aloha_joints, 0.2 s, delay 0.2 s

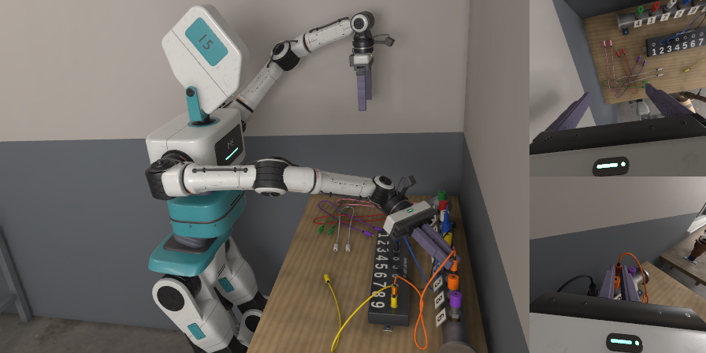R joints 96 4 -126 44 -131 69 -77, 786 -266 990, 69 -61 -39, -67 -74 0, 13. L joints 141 28 -134 52 133 -107 13, 517 323 1216, 0 0 -100, 0 -100 0, 128. Torso joints 341. Base. Camera 746 -1303 1659, -33 86 -39, 94 31 -11
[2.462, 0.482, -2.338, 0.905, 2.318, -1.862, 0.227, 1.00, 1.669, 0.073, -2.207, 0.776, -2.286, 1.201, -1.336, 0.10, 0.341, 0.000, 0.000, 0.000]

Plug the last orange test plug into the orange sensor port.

[2.462, 0.482, -2.338, 0.905, 2.318, -1.862, 0.227, 1.00, 1.668, 0.073, -2.207, 0.776, -2.287, 1.201, -1.334, 0.00, 0.341, 0.000, 0.000, 0.000]
